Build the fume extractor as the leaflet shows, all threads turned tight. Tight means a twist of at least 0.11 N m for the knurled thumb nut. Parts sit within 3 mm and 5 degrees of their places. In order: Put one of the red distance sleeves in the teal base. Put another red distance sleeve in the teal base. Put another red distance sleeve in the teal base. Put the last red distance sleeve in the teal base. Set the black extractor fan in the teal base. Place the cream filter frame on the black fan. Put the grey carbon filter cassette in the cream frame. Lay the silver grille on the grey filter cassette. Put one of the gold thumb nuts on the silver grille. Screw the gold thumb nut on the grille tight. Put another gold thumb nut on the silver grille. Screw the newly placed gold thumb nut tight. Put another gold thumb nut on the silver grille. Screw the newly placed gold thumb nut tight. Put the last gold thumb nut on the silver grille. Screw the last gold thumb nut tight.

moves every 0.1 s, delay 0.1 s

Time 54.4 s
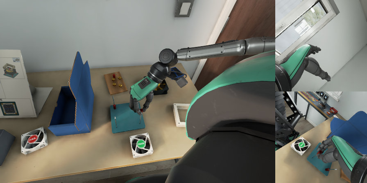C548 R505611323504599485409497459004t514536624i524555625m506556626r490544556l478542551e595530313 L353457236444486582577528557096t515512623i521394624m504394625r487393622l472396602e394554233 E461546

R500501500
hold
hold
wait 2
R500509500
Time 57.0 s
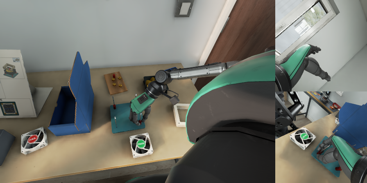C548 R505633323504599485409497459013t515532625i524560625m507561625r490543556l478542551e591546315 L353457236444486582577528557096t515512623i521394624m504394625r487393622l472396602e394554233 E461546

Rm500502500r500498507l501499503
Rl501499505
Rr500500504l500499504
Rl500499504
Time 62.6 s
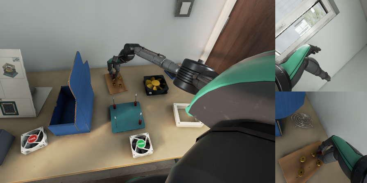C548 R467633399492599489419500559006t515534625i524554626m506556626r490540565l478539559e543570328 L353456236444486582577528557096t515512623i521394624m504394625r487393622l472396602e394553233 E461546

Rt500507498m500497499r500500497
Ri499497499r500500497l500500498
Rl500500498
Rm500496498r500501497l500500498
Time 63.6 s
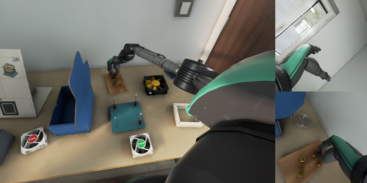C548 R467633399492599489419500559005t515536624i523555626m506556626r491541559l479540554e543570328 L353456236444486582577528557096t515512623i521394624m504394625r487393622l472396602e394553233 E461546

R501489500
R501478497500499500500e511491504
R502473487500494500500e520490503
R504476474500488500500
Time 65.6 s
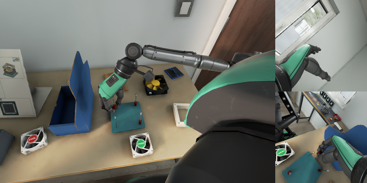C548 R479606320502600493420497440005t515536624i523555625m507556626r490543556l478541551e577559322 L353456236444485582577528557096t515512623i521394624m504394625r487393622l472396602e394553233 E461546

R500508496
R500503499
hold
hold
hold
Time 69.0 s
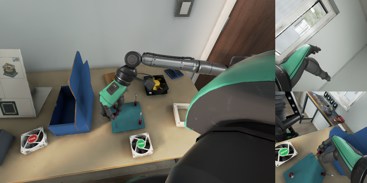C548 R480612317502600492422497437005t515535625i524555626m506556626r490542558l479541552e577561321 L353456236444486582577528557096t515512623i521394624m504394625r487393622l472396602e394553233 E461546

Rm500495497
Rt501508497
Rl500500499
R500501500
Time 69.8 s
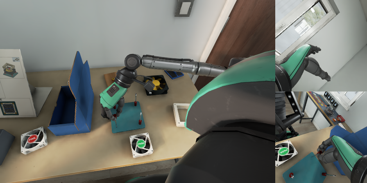C548 R480615318502600493422497437005t516536624i524555626m506556625r490543556l478541551e577562321 L353456236444486582577528557096t515512623i521394624m504394625r487393622l472396602e394553233 E461546

R500536499
R501530500
R501522500
R500514500
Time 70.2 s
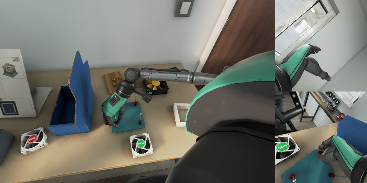C548 R480629318502600492422497438005t516536624i524555626m506556625r490543556l478541551e575567319 L353456236444486582577528557096t515512623i521394624m504394625r487393622l472396602e394553233 E461546

R500507500
hold
hold
Rt499508498i499496498m500495498
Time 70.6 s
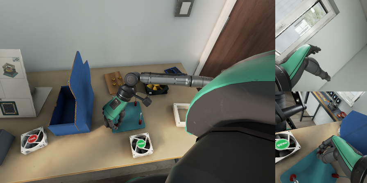C548 R480633318502600492422497438005t516536624i524555626m506556625r490543556l478541551e574569319 L353456236444486582577528557096t515512623i521394624m504394625r487393622l472396602e394553233 E461546

Rt499506499i499497499m500496499
Rt500502500i500499500m500499500
Rt501500500i500501501m500500499
Rt501499499i500502500m500501499
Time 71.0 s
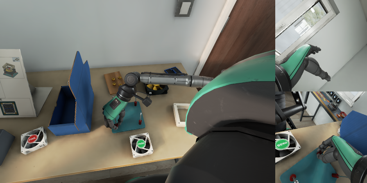C548 R480633318502600492422497438006t515535625i523555626m507557626r490543556l478541551e575569319 L353456236444486582577528557096t515512623i521394624m504394625r487393622l472396602e394553233 E461546

Rt500498499m500502499
Rt500497500i500503500m500502500
Rt500494500i500507500m500506500r500499501l500499501
Ri500509499m500507500r500498504l501498503
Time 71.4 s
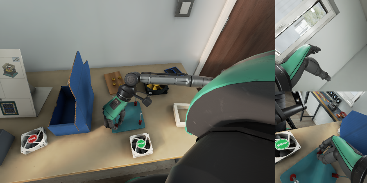C548 R480633318502600492422497438010t516533624i524558626m507559625r490543556l478541551e575569319 L353456236444486582577528557096t515512623i521394624m504394625r487393622l472396602e394553233 E461546

Rl500498505
Rt499499500i500503500r500499507
Rl500500502
Rr500500504l501500502
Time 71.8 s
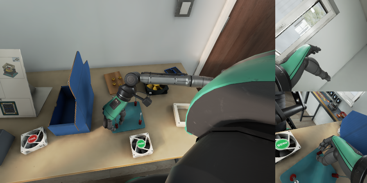C548 R480633318502600492422497438023t515528624i524566625m507566625r490541561l478539556e574569319 L353456236444486582577528557096t515512623i521394624m504394625r487393622l472396602e394553233 E461546

R500499500r500500502
Rl500500502
R500498500l500500502
R500490500
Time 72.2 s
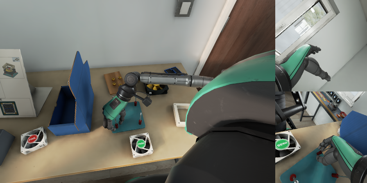C548 R480633318502600492422497438023t515528624i524566626m507566625r490540566l479539558e575569319 L353456236444486582577528557096t515512623i521394624m504394625r487393622l472396602e394553233 E461546

R500479501e502489505
R499467501
R499458500
R500455500
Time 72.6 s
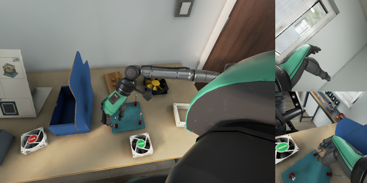C548 R480623318502600493422497437023t515528624i524566626m507566625r490540566l479539559e575565320 L353456236444486582577528557096t515512623i521394624m504394625r487393622l472396602e394553233 E461546

R500456500
R500465500
R500475500
R500488500
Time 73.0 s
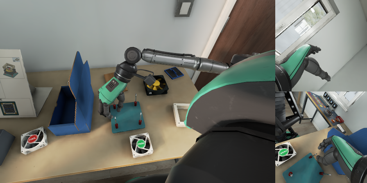C548 R480607318502600493422497437023t515528624i524566626m507566625r490540566l479539559e577559322 L353456236444485582577528557096t515512623i521394624m504394625r487393622l472396602e394553233 E461546

R500496500
hold
hold
B500500496
B501500485
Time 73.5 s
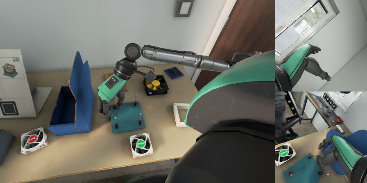C548 R480605318502600493422497437023t515528624i524566626m507566625r490540566l479539559e577559322 L353456236444486582577528557096t515512623i521394624m504394625r487393622l472396602e394553233 E461546

B503499468
B504498452
R500500501 B505498440
B506498432
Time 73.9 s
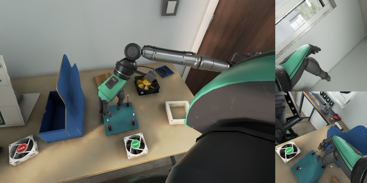C548 R480605318502600493422497437023t515528624i524566626m507566625r490540566l479539559e575559324 L353457236444486582577527557096t515512623i521394624m504394625r487393622l472396602e394553230 E461546

B506498427
B506498428
B505498434
B505498445
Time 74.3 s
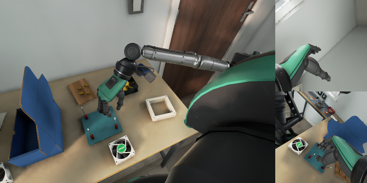C548 R480605318502600493422497437023t515528624i524566626m507566625r490540566l479539559e575559324 L353456236444486582577528557096t515512623i521394624m504394625r487393622l472396602e394553230 E461546

B503499458
B502499475
B502500487
B506500484
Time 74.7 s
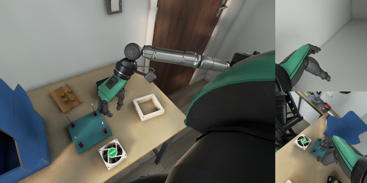C548 R480605318502600492422497437023t515528624i524566626m507566625r490540566l479539559e577559322 L353456236444486582577528557096t515512623i521394624m504394625r487393622l472396602e394553232 E461546

B511500470
B514499461
B512499467
B507499483
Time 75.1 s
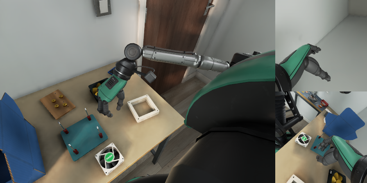C548 R480605318502600493422497437023t515528624i524566626m507566625r490540566l479539559e576559323 L353457236444486582577527557096t515512623i521394624m504394625r487393622l472396602e395553231 E461546

hold
hold
hold
hold
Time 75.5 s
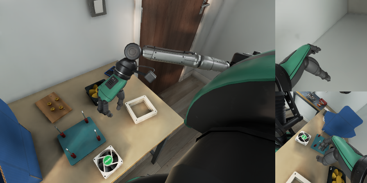C548 R480605318502600493422497437023t515528624i524566626m507566625r490540566l479539559e577559323 L353456236444485582577528557096t515512623i521394624m504394625r487393622l472396602e394553233 E461546

hold
hold
hold
hold
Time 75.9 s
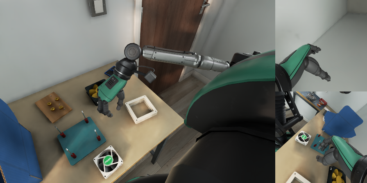C548 R480605318502600492422497437023t515528624i524566626m507566625r490540566l479539559e577559322 L353457236444486582577528557096t515512623i521394624m504394625r487393622l472396602e394553232 E461546

hold
hold
Rt500498501i500504501
Rt500483502i501520500m500511501r500499505l500500502
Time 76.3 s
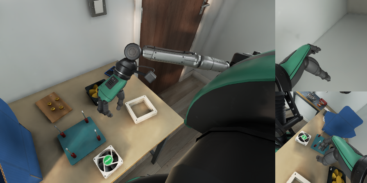C548 R480605318502600493422497437023t515528624i524566626m507566625r490540566l479539559e577559322 L353456236444485582577528557096t515512623i521394624m504394625r487393622l472396602e394553233 E461546

Rt500460498i500540495m499533499r498509529l500500517
Rt500446486i498553483m498547492r495542547l497519540
Rt499457484i497538485m498547485r497582533l492561538
Rt498475485i498523487r498579507l488582506
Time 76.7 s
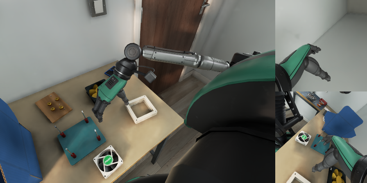C548 R480605318502600493422497437096t515480619i523615617m505607621r487564609l477547592e577559322 L353456236444485582577528557096t515512623i521394624m504394625r487393622l472396602e394553233 E461546

Rt501490492i499509494m499515491r502548490l490563483
Rt501495495m499507495r501516492l499528480
Rt501498497r501504497l502508491
R498501504500504500500t500505504i500494505m500495504r500495504l504497504
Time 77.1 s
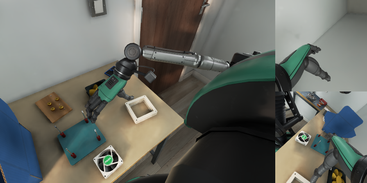C548 R480605318502600493422497437096t515464607i521629608m504630609r487630605l468623586e577559322 L353456236444486582577528557096t515512623i521394624m504394625r487393622l472396602e394553233 E461546

R494504512500511500500t500504505m500495505r500495504
R488507521500519500500t500504504m500495504r500496504
R484509529500526500500t500502502i500499501m500499500r500498502
R482510533500530500500t500503500i500497501m500498500l500501499
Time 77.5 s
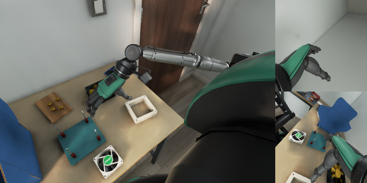C548 R476607324501600492412497453096t515468611i521623613m504625613r487625609l471619591e577559322 L353456236444486582577528557096t515512623i521394624m504394625r487393622l472396602e394553233 E461546

R482511534500531500500t500501500i500499501m500499501
R481511534500531500500i500499501m500500501
R481511534500532500500t500503502i500498501m500499500
R481511534500532500500t500505503i500497501m500498500
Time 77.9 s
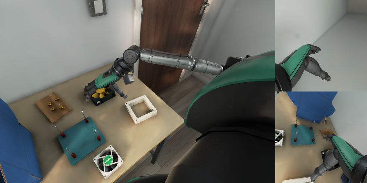C548 R469612338498600491400498495096t515470612i521622614m504624614r488624610l471620590e574562322 L353456236444486582577528557096t515512623i521394624m504394625r487393622l472396602e394553233 E461546

R481511533500532500500t500499499i500501499m500500501
R480511533500531500500t500499500i500501500m500500501
R481511534500531499500t500502501i500499501m500499501
R481511534501531499500t500503502
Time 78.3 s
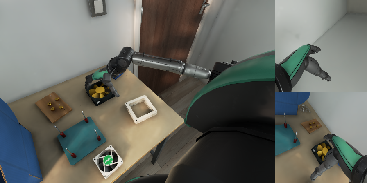C548 R461617352495599491408499539096t515471613i521621614m504623615r487624610l471620590e568567323 L353456236444486582577528557096t515512623i521394624m504394625r487393622l472396602e394553233 E461546

R481511533501531499500t500498500i500502499m500501500
R483509528501528500500t500497498
R487507522501522500500t500497498m500501499
R492504514501514500500
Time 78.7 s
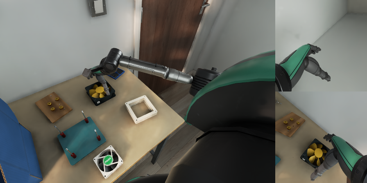C548 R453621364493600493431500572096t515471613i521622613m504623615r487624610l471620590e556574323 L353457236444486582577528557096t515512623i521394624m504394625r487393622l472396602e394553233 E461546

R497502507t500499500
hold
R500499500
hold
hold
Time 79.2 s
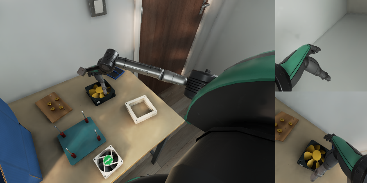C548 R452622367493600494437500578096t515470613i521623613m504623614r487624610l471620590e552576323 L353456236444486582577528557096t515512623i521394624m504394625r487393622l472396602e394553233 E461546

R499509500
R499517500
R500523500e498504498
R501522500500501500500
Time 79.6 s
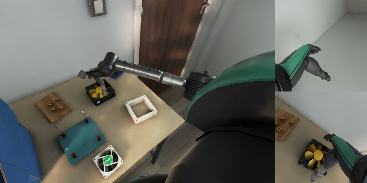C548 R452626367493600494437500578096t515470613i521623613m504623614r487624610l471620590e551577322 L353456236444486582577528557096t515512623i521394624m504394625r487393622l472396602e394553233 E461546

R501520500
R500516499
R500510500
hold
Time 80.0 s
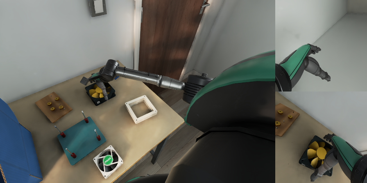C548 R452634367493600494438500578096t515470613i521623613m504623614r488624610l471620590e551578321 L353456236444486582577528557096t515512623i521394624m504394625r487393622l472396602e394553233 E461546

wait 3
R500500500500500499500t500505503i500494504m500496504r500495504l501495505
hold
Ri500494504m500495504r500495504l501495505
R500499500t500502501i500495503m500494504r500495504l500495504
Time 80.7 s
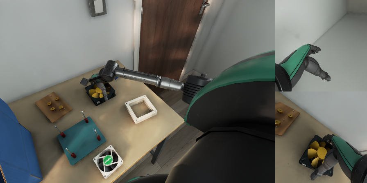C548 R452634367494600494438501578096t515473615i521618616m504620617r488620613l472616593e550579321 L353456236444486582577528557096t515512623i521394624m504394625r487393622l472396602e394553233 E461546

Rt500502501i500496503m500494504r500494504l500495504
Rt500502501i500496503m500494503r500494504l500495503
Rt500504502i500501500m500494503r500493503l500495503
Rt500504503i500501499m500495503r500493503l500495504
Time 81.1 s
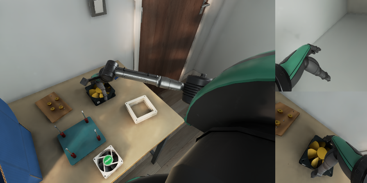C548 R452634367494600494438501578096t515477617i521614620m504613622r488614618l472610598e550579321 L353456236444486582577528557096t515512623i521394624m504394625r487393622l472396602e394553233 E461546

Rt500504503m500495503r500497501l500495504
Rt500505502i500494503m500499500r500499500l500498502
Rt500519505i500487505m500496500r500498501
Rt500532506i499481506m500492500r500496501
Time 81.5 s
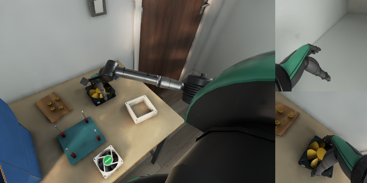C548 R452634367494600494438501578096t515479619i521614620m504610624r488610620l472604602e550579321 L353456236444486582577528557096t515512623i521394624m504394625r487393622l472396602e394553233 E461546

R500499500t500533506i499481505m500489501r500494502
R500490500m500488501r501493502
R500479500t499530505
R499468496t498530504m501488501r501493502
